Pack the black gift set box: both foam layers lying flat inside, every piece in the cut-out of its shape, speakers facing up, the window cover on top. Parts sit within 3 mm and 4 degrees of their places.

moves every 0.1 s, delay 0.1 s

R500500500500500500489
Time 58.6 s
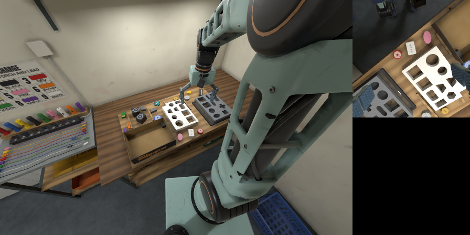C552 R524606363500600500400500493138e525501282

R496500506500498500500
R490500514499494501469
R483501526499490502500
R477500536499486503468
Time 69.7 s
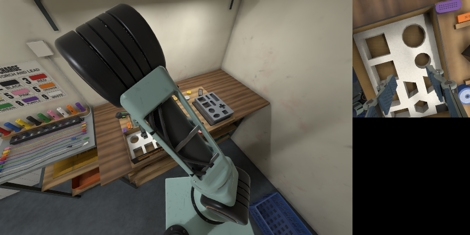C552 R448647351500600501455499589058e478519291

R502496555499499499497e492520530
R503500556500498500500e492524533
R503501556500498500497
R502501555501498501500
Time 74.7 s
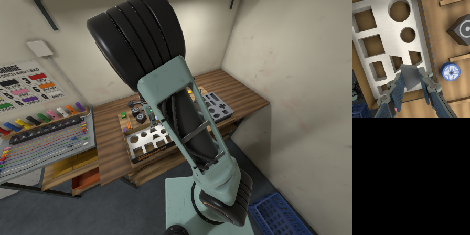C552 R462644354500600501453499588029e485515292

R502533489499501500500
R501529497
R500520499
R501511500
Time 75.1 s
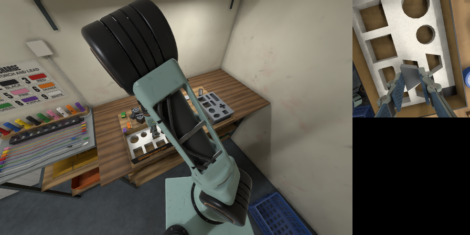C552 R464657349501600499454501589029e481519296

R500507501
hold
hold
hold
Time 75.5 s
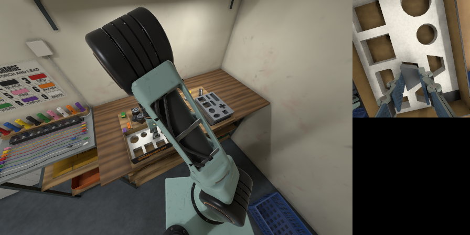C552 R464659349500600500454500589029e481520297

R500500500
R499502501500500501500
R499503501
R500503501
R499503500
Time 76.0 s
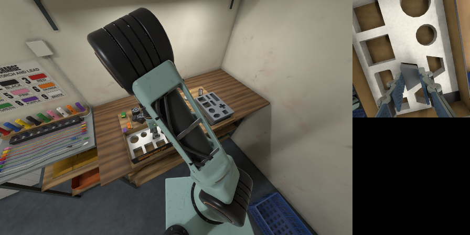C552 R463660349499600500454500589029e481521298

R499504500
R500505500
R500506500
R500506499
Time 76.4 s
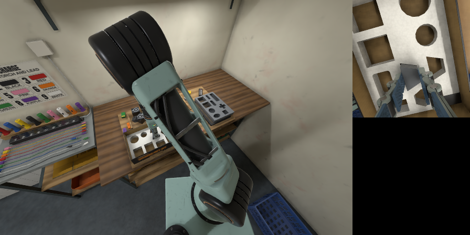C552 R463662349499600500454500589029e480522299

R500505500
R500503500
R500501500
hold
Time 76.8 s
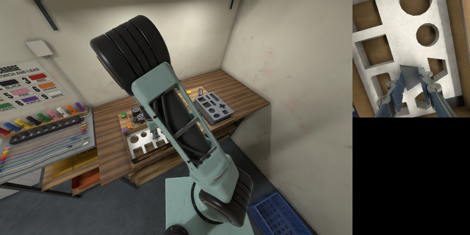C552 R463664349499600500454500589029e479523300

hold
hold
R500500500500500500510
R500500500500500500508
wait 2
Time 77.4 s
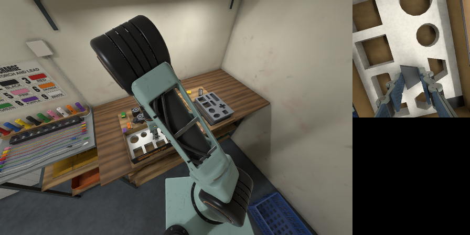C552 R463664349499600500454500589037e479523300

R500494500
R500484500
R503472501
R507461501500499500500
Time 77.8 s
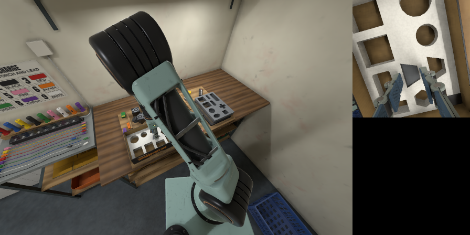C552 R463659349499600500454500589037e482519296

R518463503500498500503
R535476505500496500500
R547490508499495499504e521489501
R551497509499494499500e518493506
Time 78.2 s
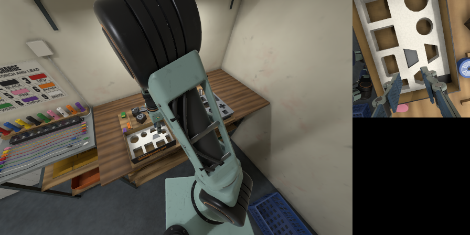C552 R474646351499600500450499587042e493512293

R550500508500494499503
R551500508500495499500
R551500509500495499500
R551500509500494500503
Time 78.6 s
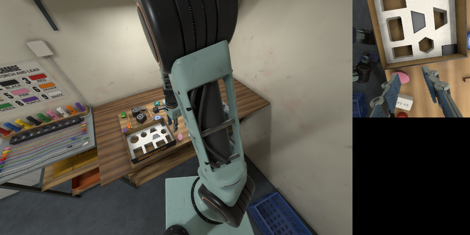C552 R497646355499600500443500582046e502510297

R551500509500494500505
R551500509500494499500
R549501509500494499503
R549501509500495499500
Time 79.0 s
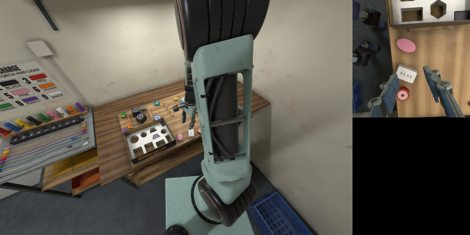C552 R520646358499600500435500576053e511510302

R545509507500496499500
R536525505500496499500
R522533504
R509532503501499499500
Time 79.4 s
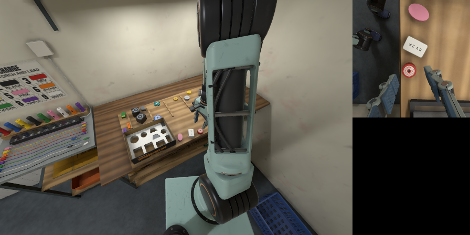C552 R538653361500600499431500572054e517515313

R502524500
R500515499
R499508500
hold
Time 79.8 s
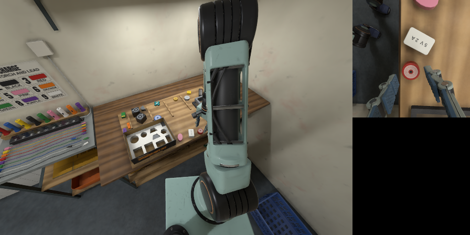C552 R539662361500600500430500572054e518519318

hold
hold
hold
R500508500
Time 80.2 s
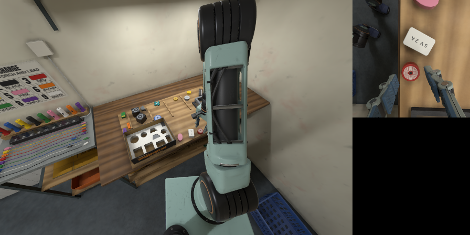C552 R539663361500600500430500572054e518519318

R501515499
R500514499
R500510500
R500505500
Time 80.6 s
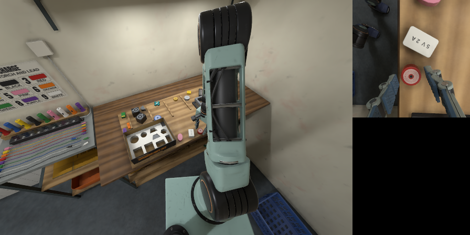C552 R539668361500600500430500572054e519522322

hold
hold
R500500500500500500477
hold
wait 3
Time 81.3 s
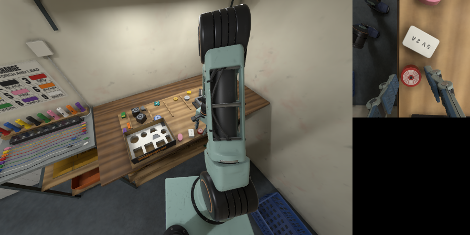C552 R539669361500600500430500572053e520522322

hold
hold
hold
hold
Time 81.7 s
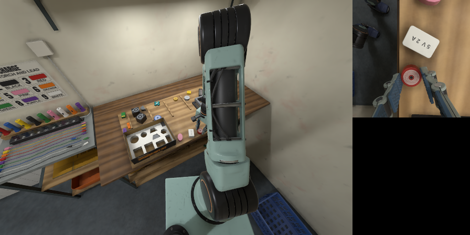C552 R539669361500600500430500572038e520522322

hold
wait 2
R500489500
R500477500
R500463499
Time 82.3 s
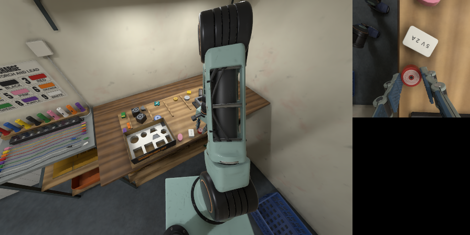C552 R539664361500600500430500572038e519519319

R498455500499499500500
R489454499499496500500
R477461498499493500500
R464477496500489500500
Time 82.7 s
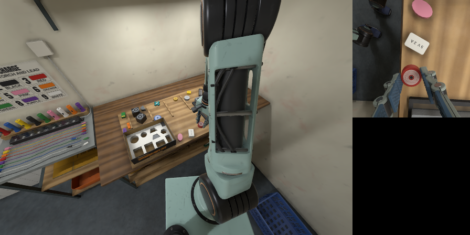C552 R534645361500600500426500567038e516510304

R454491496500485500500
R449498495499483500500
R447500494499483500500
R449500494500483500500
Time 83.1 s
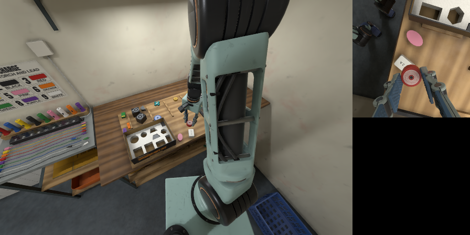C552 R512643358501600499412501548038e510508299

R449500495500483500500e482502494
R449500495500484501500
R449500495500484501500
R449500495500483501500
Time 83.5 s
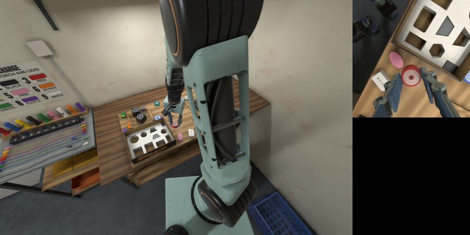C552 R490643356501600500403501524038e503509297

R449500495500483501500
R449500495500484501500
R448500494500484501500
R449500495500484500500
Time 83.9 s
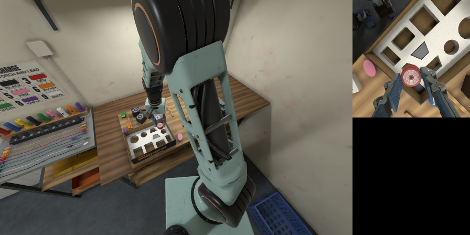C552 R467643354501600500400501499038e495512297

R450501495500484500500
R453508495500484501500
R460517496500487501500
R475527498500492501500
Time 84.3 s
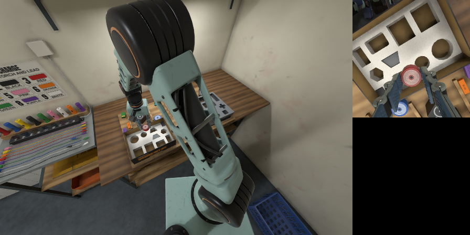C552 R446646352501600500403501476038e485519300

R489533499
R498528500
R501519500501500501500
R501511500
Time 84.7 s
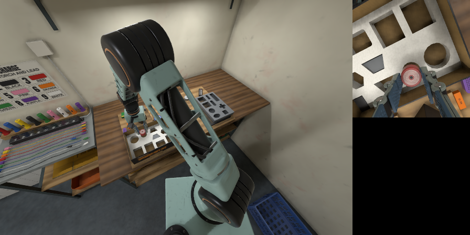C552 R443658352501600500404501473038e480525304

R500507500
R500503500
hold
hold
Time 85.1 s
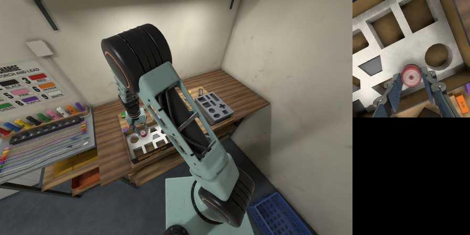C552 R443660352500600500404500473038e480525305

hold
R500500501
R500501501500498500500
R499502502500497500500
R499502501500498500500
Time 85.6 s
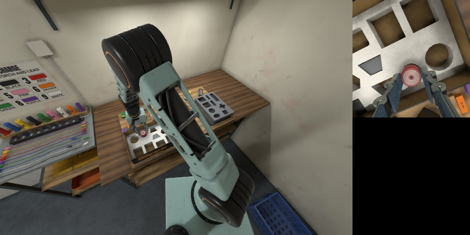C552 R443661352500600500404500470038e480526305

R500503500
R500504500
R500505500
R500505500
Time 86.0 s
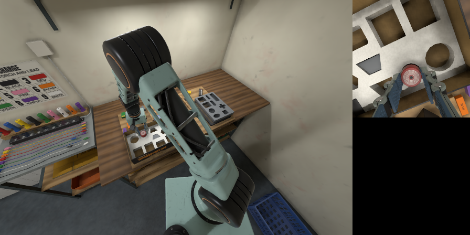C552 R443662353500600500405501470038e479527306

R500504500
R500504500
R500504500
hold
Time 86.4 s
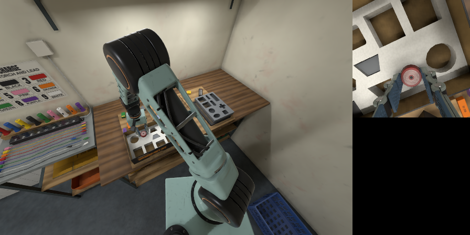C552 R443664353500600500405501470038e479528307

hold
hold
R500500499500500500510
R500500499500500500508
R500500500
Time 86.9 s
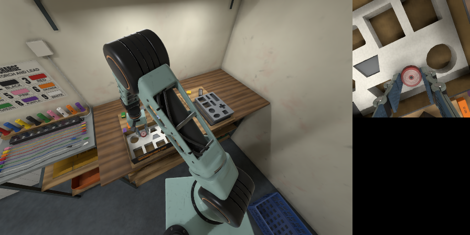C552 R443664352500600500405500470046e479528307

hold
R500494500
R500484500
R501472502500499500500
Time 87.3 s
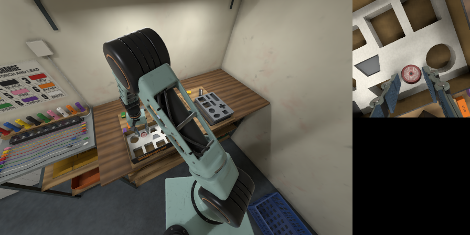C552 R443661352500600500405500470046e480526305

R503461506500498500500e512482487
R508462517500495500508
R516476531500489499500
R522489542499485499514
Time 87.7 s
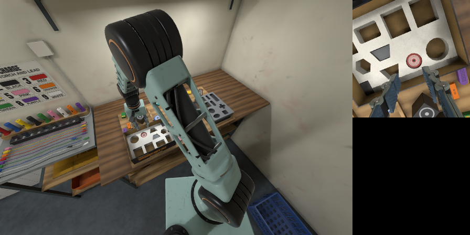C552 R447647360501600501408501461054e486521304

R523497546499484500500
R523500546500485500507
R524502546500484500500
R522510541500486500505
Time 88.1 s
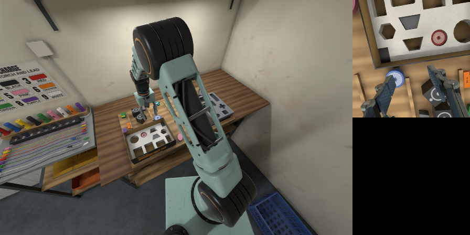C552 R458646380501600500420501440068e492526316

R517524532501489500500
R510532521501493500500
R504532509
R500525501
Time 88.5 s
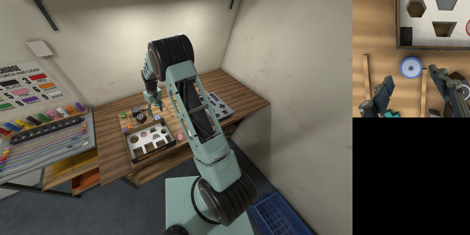C552 R463658390501600499427500431071e492536326

R499516499
R500508500
R500503500
hold
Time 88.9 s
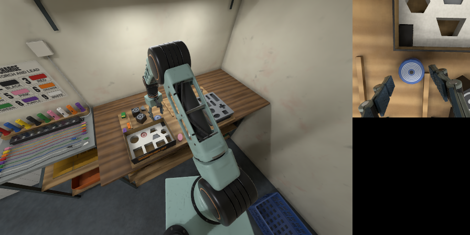C552 R463663390501600500427501431071e492538327

hold
R500508499
R501515498500502500500
R501515499
R500510500
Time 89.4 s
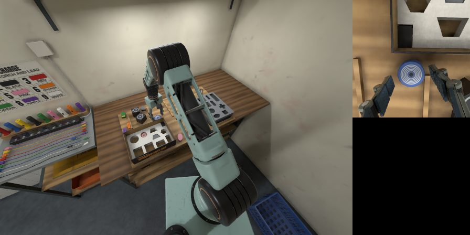C552 R463667389501600500426501433071e491540329

R500505500
hold
R500500500
R500500500500500500475
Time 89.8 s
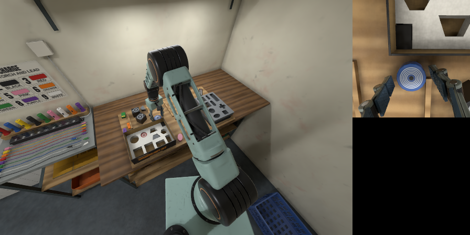C552 R463669389501600500426501433071e491541329

hold
R500500500
hold
hold
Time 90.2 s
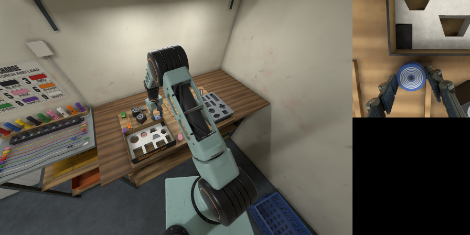C552 R463669389501600500426501433054e491541329

hold
hold
hold
R500489500
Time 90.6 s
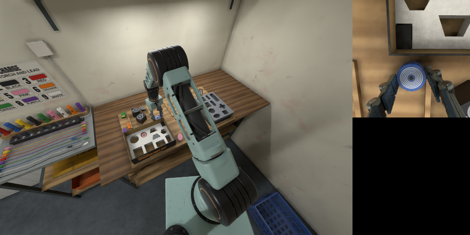C552 R463669389501600500426501433054e490541329

R500477500
R500464500
R499455498500499500500
R495454491500496500500
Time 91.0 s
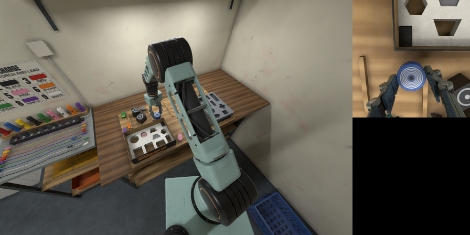C552 R463654389501600501426501432054e493533324

R488460482500492500500
R481476473500488500500
R475491465500485500500
R473498461501483500500
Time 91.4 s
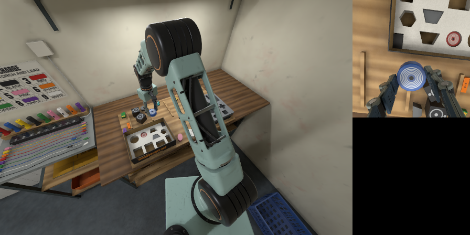C552 R455643378500600501439501421054e494524315

R473499460501483500500
R473500460500483500500
R473500461500483500500
R473500461500483500500e491494481
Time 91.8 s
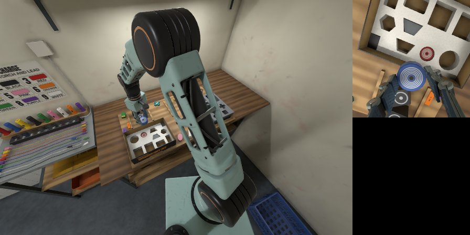C552 R443642360500600503462502407054e491520307

R474501461501483500500e490495482
R475508464501484500500
R479518469500487500500
R487529481500492500500
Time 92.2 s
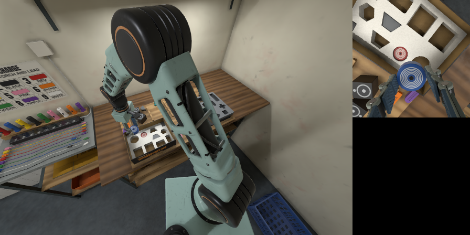C552 R432646345499600504485504401054e486519302

R494533492500496501500
R499528498
R501519500
R500511500
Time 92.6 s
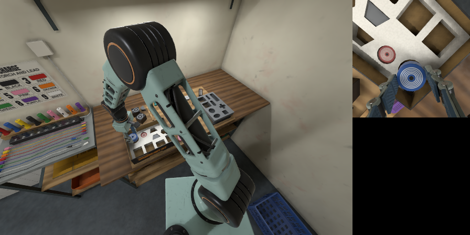C552 R430658343498600504489503401054e481525305

R500507500
R500503500
hold
hold
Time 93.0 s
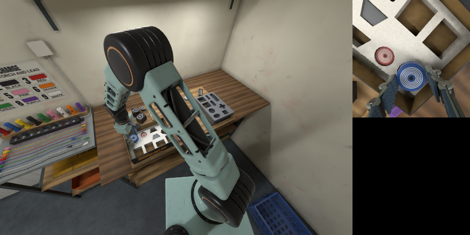C552 R430660343498600504488503401054e480526305

R499500501501501499500
R498501503501502499500
R498502503500502499500
R500503502
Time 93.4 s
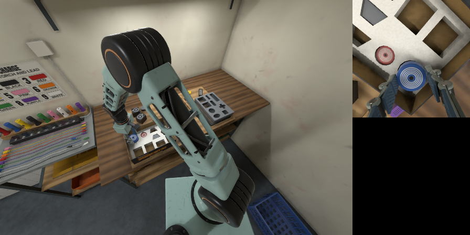C552 R430661343500600504486504401054e479526305

R500503501500501500500
R500504500
R500504500
R500504500
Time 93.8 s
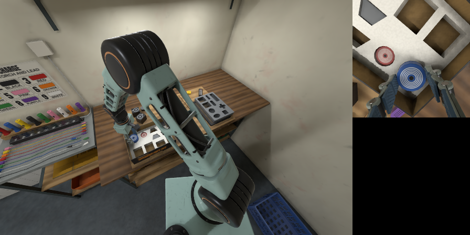C552 R430662344500600504485504401054e478527306

R500504500
R499505500
R499504500
R500502500
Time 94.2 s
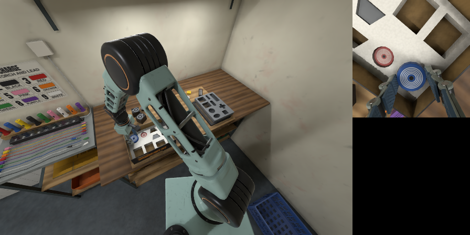C552 R429664344500600504485504401054e477529306

hold
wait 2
R500500500500500500510
R500500500500500500505
hold
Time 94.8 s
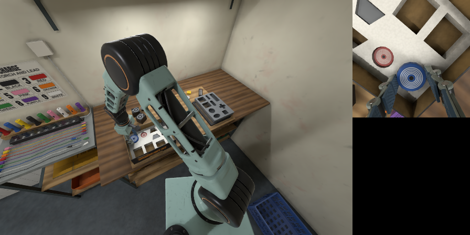C552 R430664344500600504485504401057e477529306

hold
R500493500
R500482500
R503470500
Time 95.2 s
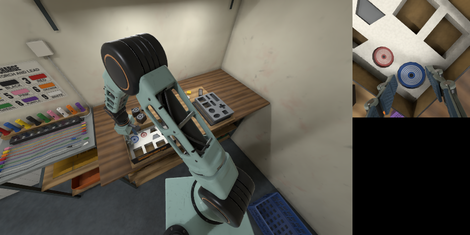C552 R430662344500600504486504401059e479527305

R509459501500499500500
R522462504499499500503
R539478506499498499500
R549492508499497499503
